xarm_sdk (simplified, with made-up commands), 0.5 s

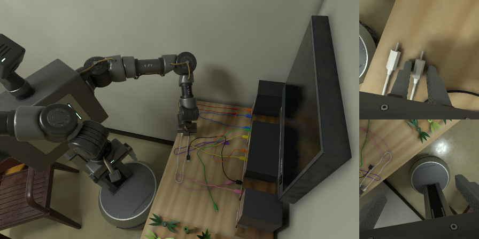R 455 40 468, 0 0 -100, 1 -100 0, 110. L 325 475 15, -13 17 -98, 80 61 0, 25. Base. Camera 835 32 1084, -47 37 -80, 74 66 -13
right.set_servo_cartesian([454.6, 40.2, 467.8, 179.9, 0.0, 0.3])
right.set_gripper_position(850)
left.set_servo_cartesian([324.6, 475.4, 14.9, -180.0, -12.2, 127.3])
left.set_gripper_position(193)
base.move(0.0, 0.0, 0.0)

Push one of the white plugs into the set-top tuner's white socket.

right.set_servo_cartesian([454.7, 40.1, 467.7, 179.9, 0.0, 0.3])
left.set_servo_cartesian([324.9, 474.7, 14.8, -180.0, -12.1, 127.3])
left.set_gripper_position(0)
base.move(0.1, 0.0, 0.0)
